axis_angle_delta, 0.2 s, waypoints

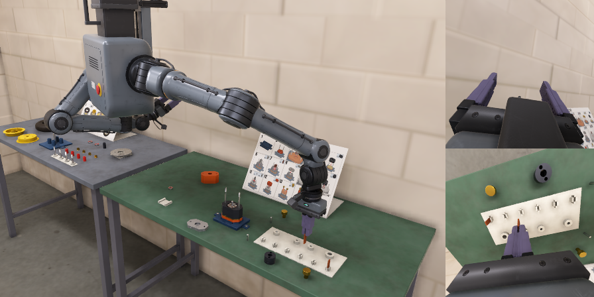R 405 -639 957, 0 -1 -100, -29 96 -1, 2. L 328 233 1246, 86 0 51, 0 -100 0, 94. Base. Camera -401 -1396 1640, 49 80 -35, 85 -52 2

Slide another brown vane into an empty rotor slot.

right position: -2.9 14.6 8.8; rotation: 0.04 0.01 -1.00 11.1; gripper: 0.0
left position: 0.0 0.0 0.0; rotation: -0.25 0.78 0.58 0.1
base: 0.1 0.0 0.0
